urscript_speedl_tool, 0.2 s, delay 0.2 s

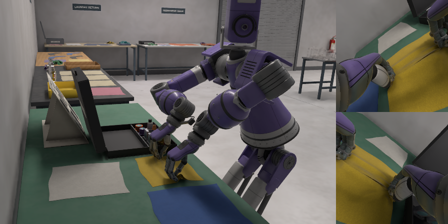R -16 539 1253, 0 100 -1, -93 -1 -36, 0, tips 17 46 120, 21 53 125, 5 50 124, -13 48 122. L 48 542 1091, -1 100 0, 94 1 35, 0, tips 17 -53 118, 21 -60 123, 4 -58 124, -13 -60 122. Base. Camera 556, 1 27 96, 100 -3 0

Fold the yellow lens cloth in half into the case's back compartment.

speedl(in_tool([0.000, -0.003, -0.006, 0.00, 0.00, 0.00]), a=5) # right
rq_move(255) # right
set_thumb([-0.001, 0.004, -0.005]) # right
set_index([0.000, 0.000, 0.000]) # right
set_middle([0.000, 0.000, 0.000]) # right
set_ring([0.000, 0.000, 0.000]) # right
speedl(in_tool([0.001, 0.000, 0.002, -0.01, -0.01, -0.01]), a=5) # left
rq_move(255) # left
set_thumb([0.001, -0.007, 0.000]) # left
set_index([0.000, 0.000, 0.000]) # left
set_middle([0.000, 0.000, 0.000]) # left
set_ring([0.000, 0.006, 0.000]) # left
set_base([0.000, 0.000, 0.00])
